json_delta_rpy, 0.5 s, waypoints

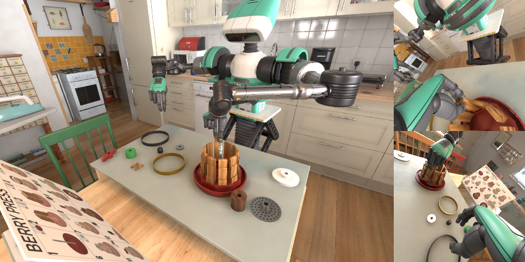R 426 -208 301, 0 1 -100, 70 72 1, 44, tips 15 17 124, 24 76 125, 7 76 126, -10 40 66, -22 39 60. L 418 126 258, -2 -1 -100, 64 77 -2, 4, tips 14 -34 124, 23 -52 125, 6 -53 125, -10 -43 56, -22 -42 51. Base. Camera 902 507 595, -62 -64 -45, -71 71 -3

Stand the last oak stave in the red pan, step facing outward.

{"right": {"position": {"x": 0.1, "y": 0.0, "z": -0.1}, "thumb": {"thumb_x": 0.1, "thumb_y": -0.8, "thumb_z": 0.0}, "index": {"index_x": 0.0, "index_y": 0.3, "index_z": 0.0}, "ring": {"ring_x": 0.0, "ring_y": 0.0, "ring_z": 0.1}, "little": {"little_x": 0.1, "little_y": 0.0, "little_z": 0.1}}, "left": {"position": {"x": -0.6, "y": -0.1, "z": -6.5}, "rotation": {"roll": 0.0, "pitch": -0.5, "yaw": -0.5}, "grip": 0.00, "thumb": {"thumb_x": 2.6, "thumb_y": -20.6, "thumb_z": -8.3}, "index": {"index_x": -2.6, "index_y": 11.8, "index_z": -5.3}, "middle": {"middle_x": -0.6, "middle_y": 9.8, "middle_z": -5.1}, "ring": {"ring_x": -0.1, "ring_y": -0.2, "ring_z": -0.3}, "little": {"little_x": 0.3, "little_y": -0.1, "little_z": 0.2}}, "base": {"forward": 0.0, "left": 0.1, "turn_left": 0.0}}
